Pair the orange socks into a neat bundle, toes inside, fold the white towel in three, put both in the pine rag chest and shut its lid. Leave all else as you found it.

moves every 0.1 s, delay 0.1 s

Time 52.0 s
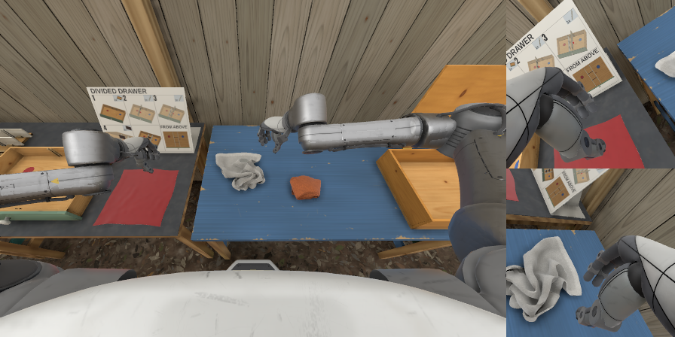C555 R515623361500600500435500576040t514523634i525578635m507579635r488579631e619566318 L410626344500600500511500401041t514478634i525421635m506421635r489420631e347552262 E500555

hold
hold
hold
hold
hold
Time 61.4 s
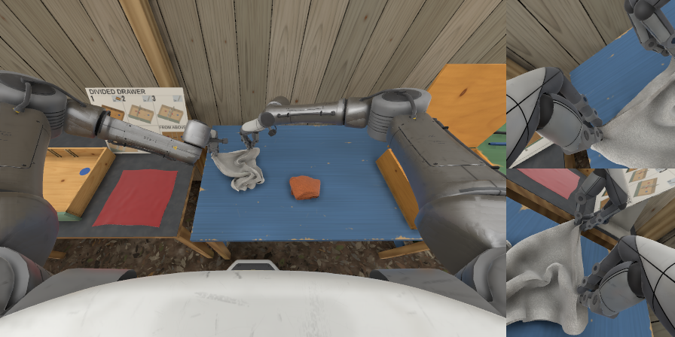C556 R496648385500600495403501522000t517543633i526552635m506549634r489552632e587563334 L457649378500600495505495400000t516464634i523448635m506449635r489449631e387550323 E500555

R508457465492503499500t501517493 L507461469492500501500t502479492
R507458465492503499500t501517493 L506462469492500501500t502479493
R506457465492503500500t501517493 L506461469492500500500t502479493e498466494
R506457465492502500500t501517493e516471493 L506461469492500500500t502479493e501465494
R507457465492502499500t501517493 L507461469492501501500t502479493e500465493
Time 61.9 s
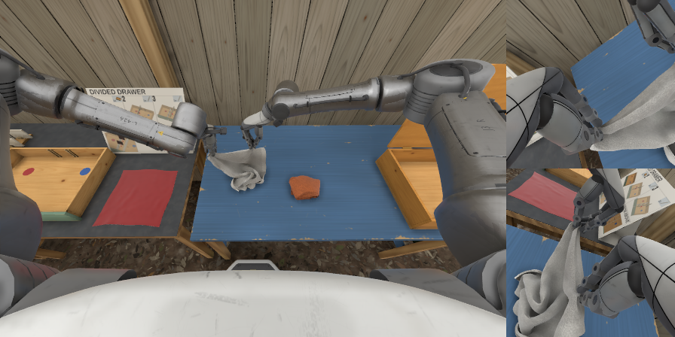C556 R499630369501599485404505527000t517543633i526552635m506549634r489551632e597551331 L459632364500599484505484401000t516464634i523448635m506449635r489449631e385537320 E500555

R507457465492503499500t501517493 L507461469492501501500t502479492e501467492
R507457465492503499500t501517493 L507461469492500500500t502479492e501468491
R507458465492503499500t501517493 L507461469492500500500t502479492e502468490
R506458465492503499500t501517493 L507460469492500500500t502479492e503469489
R506458465492502499500t501517493 L506461469492500501500t502479492e503469488
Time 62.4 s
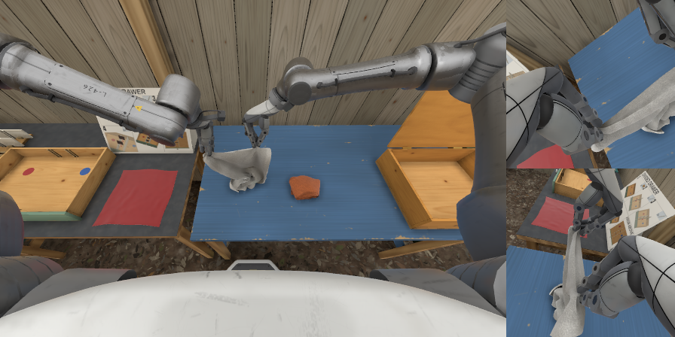C556 R502608351501596473405510531000t517543633i526552635m506549634r489551632e605536326 L462613348500596472505472404000t516464634i523448635m506449635r489449631e384520315 E500555

R505462469493502499500t501517493 L506465472493501501500t502478492e503473489
R504469475494502500500t501517493 L505472477495501500500t502478492e503479491
R504475480495501500500t501517493 L504478482495501500500t502478492e505477491
R503477482495501499500t501517493 L504480484495500500500t502478492e520455486
R503481484496501499500t501517493 L506483484495501501500t502478492e545426478
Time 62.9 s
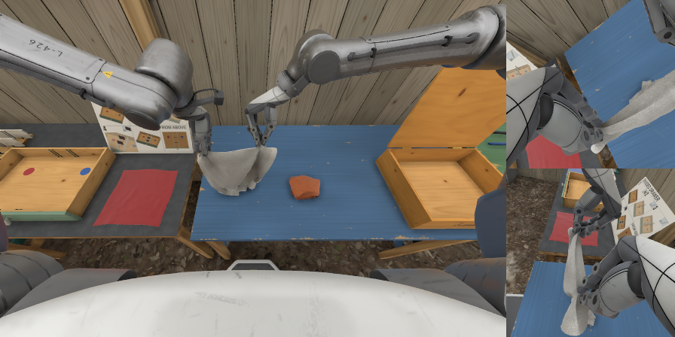C555 R505591337500593463407514533000t517543633i526552635m506549634r489551632e611525321 L465597335500593463505463407000t516465634i523448635m506449635r489449631e385507310 E500555

R503483485497501500500t501517493 L504484486497501501500t502478492e562414469
R505485486497501500500t501517493 L502484489498500501500t502478492e565425465
R504485487497501500500t501517493 L501484490499499500500t502478492e556445468
R501485488498501500500t501517493 L501485491498499500500t502478492e545462473
R500485488498501500500t501517493 L500486490t502478492e532474478
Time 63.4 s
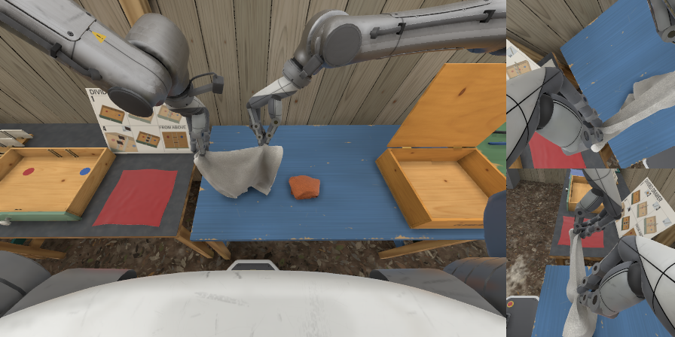C555 R506582330500590457407516534000t517543633i526552635m506549634r489551632e612520317 L466589329500590457505457410000t516465634i523448635m506450635r489449631e410471294 E500555

R501479483496501499500t501517493 L501480485497500500500t502478492e516482478
R503470476494502499500t501517493 L503473478495500501500t502478492e492492481
R504470475495502499500t501517493 L504474477495500501500t502478492e476503489
R503478480496501499500t501517493 L502481481496501500500t502478492e473509498
R501489490t501517493 L500490490497501500500t502478492e482508503
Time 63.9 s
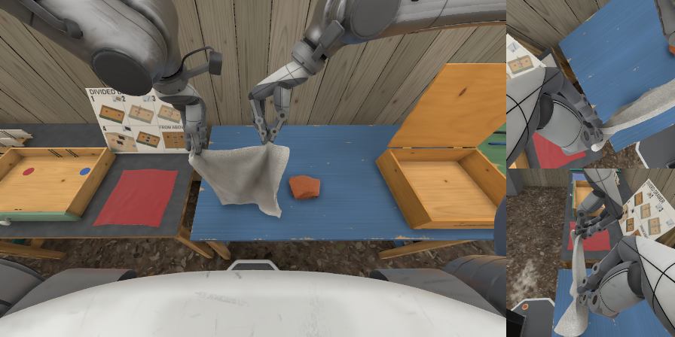C555 R508571321500588452409519536000t517543633i526552635m506549634r489551632e615514312 L468579321500588452506452412000t516465634i523448635m506450635r489449631e413463283 E500555

R499496497t501517493 L499496497t502478492e492505505
Rt501517493 Lt502478492
Rt501517493 Lt502478492
Rt501517493 Lt502478492
Rt501517493 Lt502478492
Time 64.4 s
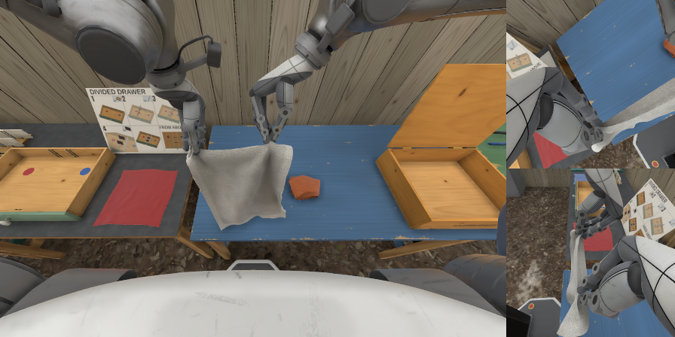C556 R508568318500586450409521535000t517543633i526552635m506549634r489551632e616513311 L468576318500587450505450413000t516465634i523448635m506450635r489449631e409465282 E500555

Rt501517493 Lt502478492e505498500
Rt501517493 L499500498t502478492e512494496
R499500499t501517493 Lt502478492e511495497
Rt501517493 Lt502478492
Rt501517493 Lt502478492
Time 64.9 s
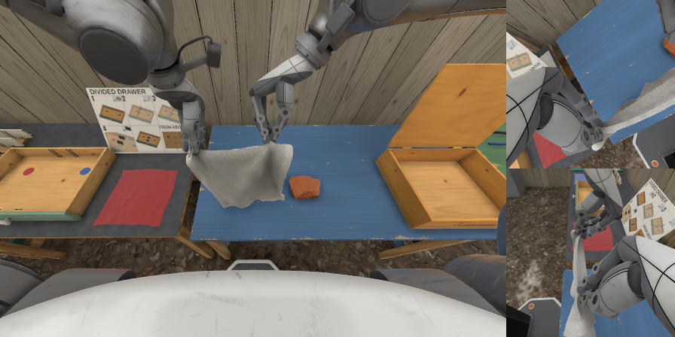C555 R508568318500586450409521535000t517543633i526552635m506549634r489551632e616513311 L468576318500587450505450413000t516465634i523448635m506450635r489449631e412463281 E500555

Rt501517493 Lt502478492
Rt501517493 Lt502478492
Rt501517493 Lt502478492
Rt501517493 Lt502478492
Rt501517493 Lt502478492
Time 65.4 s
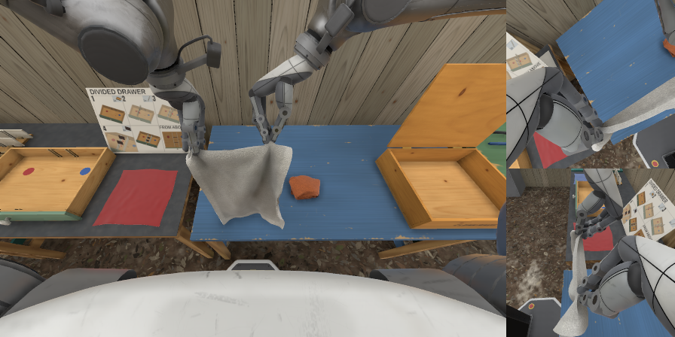C555 R508568318500586450409521535000t517543633i526552635m506549634r489551632e616513311 L468576318500587450505450413000t516465634i523448635m506450635r489449631e412463281 E500555

Rt501517493 Lt502478492
Rt501517493 Lt502478492
Rt501517493 Lt502478492
Rt501517493 Lt502478492
Rt501517493 Lt502478492
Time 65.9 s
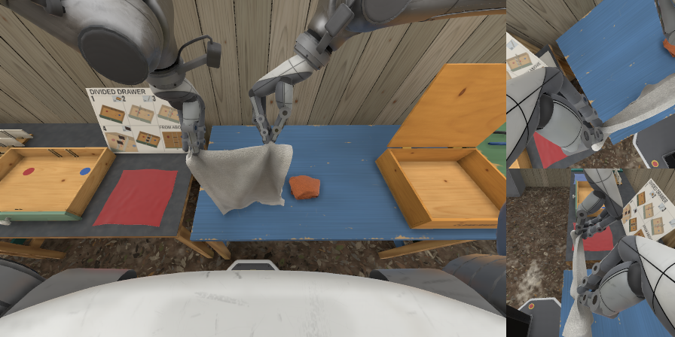C555 R508568318500586450409521535000t517543633i526552635m506549634r489551632e616513311 L468576318500587450505450413000t516465634i523448635m506450635r489449631e412463281 E500555

Rt501517493 Lt502478492
Rt501517493 Lt502478492
Rt501517493 Lt502478492
Rt501517493 Lt502478492
Rt501517493 Lt502478492
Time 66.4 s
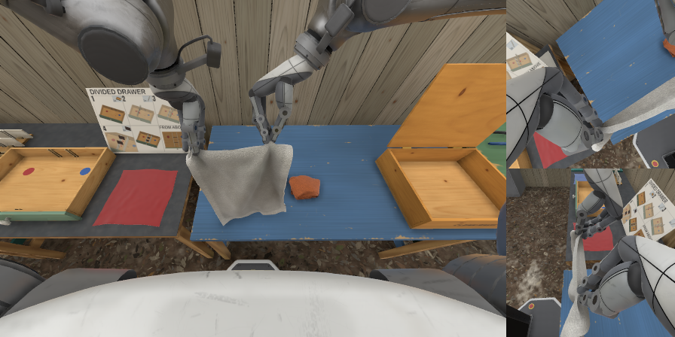C555 R508568318500586450409521535000t517543633i526552635m506549634r489551632e616513311 L468576318500587450505450413000t516465634i523448635m506450635r489449631e412463281 E500555

Rt501517493 Lt502478492
Rt501517493 Lt502478492
Rt501517493 Lt502478492
Rt501517493 Lt502478492
Rt501517493 Lt502478492
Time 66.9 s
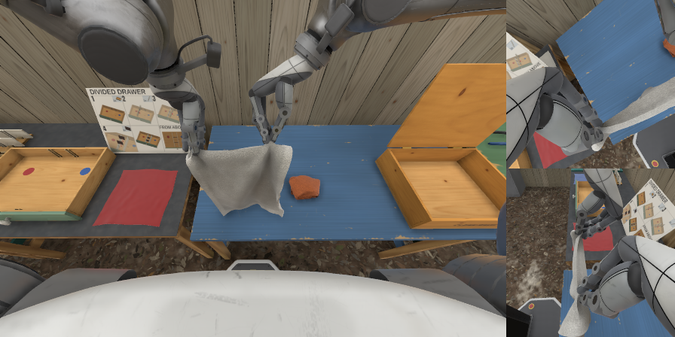C555 R508568318500586450409521535000t517543633i526552635m506549634r489551632e616513311 L468576318500587450505450413000t516465634i523448635m506450635r489449631e412463281 E500555

Rt501517493 Lt502478492
Rt501517493 Lt502478492
Rt501517493 Lt502478492
Rt501517493 Lt502478492
Rt501517493 Lt502478492
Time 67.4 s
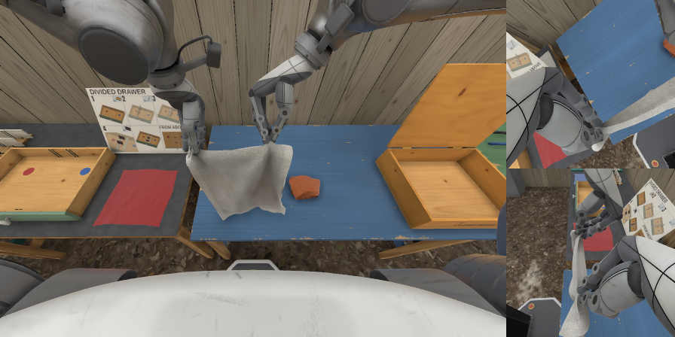C555 R508568318500586450409521535000t517543633i526552635m506549634r489551632e616513311 L468576318500587450505450413000t516465634i523448635m506450635r489449631e412463281 E500555

Rt501517493 Lt502478492
Rt501517493 Lt502478492
Rt501517493 Lt502478492
Rt501517493 Lt502478492
Rt501517493 Lt502478492
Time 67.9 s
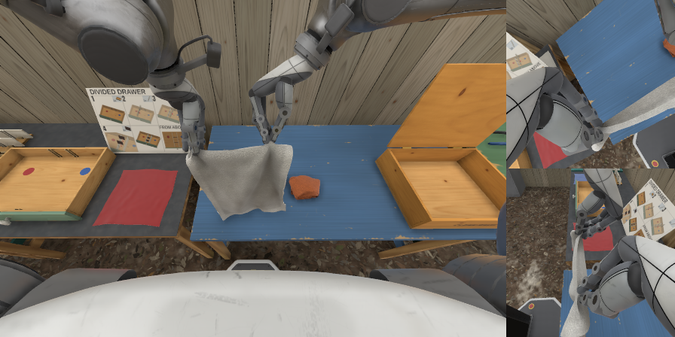C555 R508568318500586450409521535000t517543633i526552635m506549634r489551632e616513311 L468576318500587450505450413000t516465634i523448635m506450635r489449631e412463281 E500555

Rt501517493 Lt502478492
Rt501517493 Lt502478492
Rt501517493 Lt502478492
Rt501517493 Lt502478492
Rt501517493 Lt502478492
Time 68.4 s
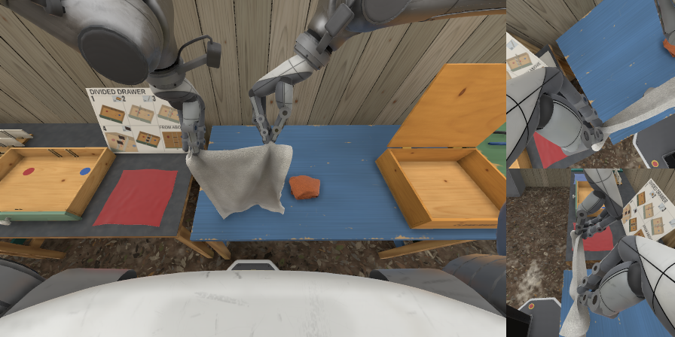C555 R508568318500586450409521535000t517543633i526552635m506549634r489551632e616513311 L468576318500587450505450413000t516465634i523448635m506450635r489449631e412463281 E500555

Rt501517493 Lt502478492
Rt501517493 Lt502478492
Rt501517493 Lt502478492
Rt501517493 Lt502478492
Rt501517493 Lt502478492
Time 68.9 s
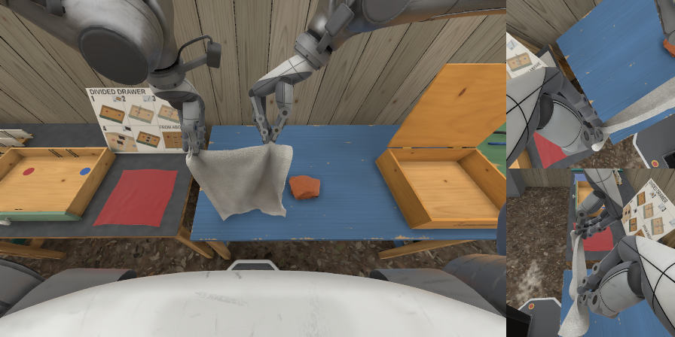C555 R508568318500586450409521535000t517543633i526552635m506549634r489551632e616513311 L468576318500587450505450413000t516465634i523448635m506450635r489449631e412463281 E500555

Rt501517493 Lt502478492
Rt501517493 Lt502478492
Rt501517493 Lt502478492
Rt501517493 Lt502478492
Rt501517493 Lt502478492
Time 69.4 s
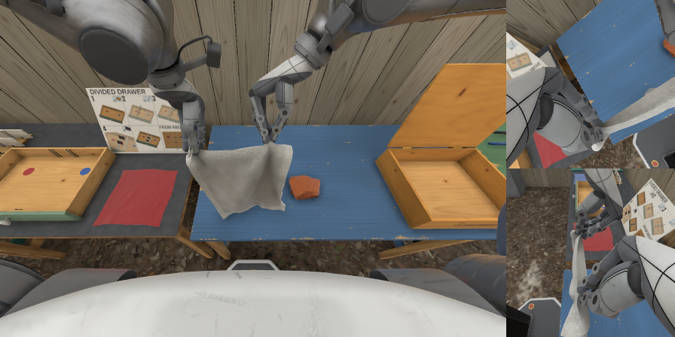C555 R508568318500586450409521535000t517543633i526552635m506549634r489551632e616513311 L468576318500587450505450413000t516465634i523448635m506450635r489449631e412463281 E500555

Rt501517493 Lt502478492
Rt501517493 Lt502478492
Rt501517493 Lt502478492
Rt501517493 Lt502478492
Rt501517493 Lt502478492
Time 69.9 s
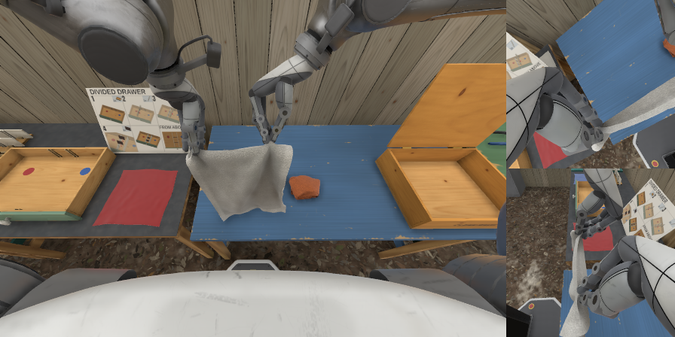C555 R508568318500586450409521535000t517543633i526552635m506549634r489551632e616513311 L468576318500587450505450413000t516465634i523448635m506450635r489449631e412463281 E500555

Rt501517493 Lt502478492
Rt501517493 Lt502478492
Rt501517493 Lt502478492
Rt501517493 Lt502478492
R500502500t501517493 L500502501t502478492
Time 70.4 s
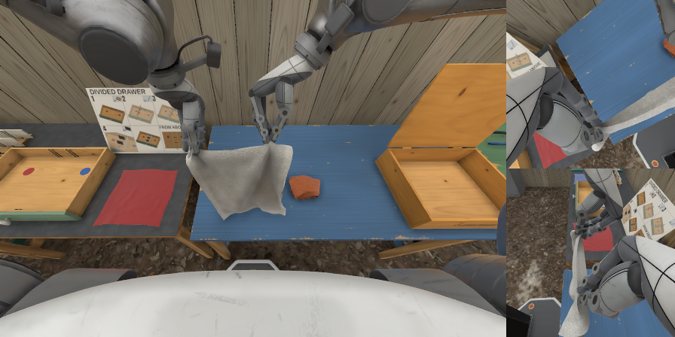C555 R508568318500586450409521535000t517543633i526552635m506549634r489551632e616513311 L468576318500587450505450413000t516465634i523448635m506450635r489449631e412463281 E500555

R500508503t501517493 L500505503t502478492e498506511
R500516509t501517493 L500510508t502478492e494512520
R499523515t501517493 L499515514t502478492e492518527
R499526523t501517493 L499519523t502478492e492523532
R500525529501501500500t501517493 L499519530t502478492e497523532
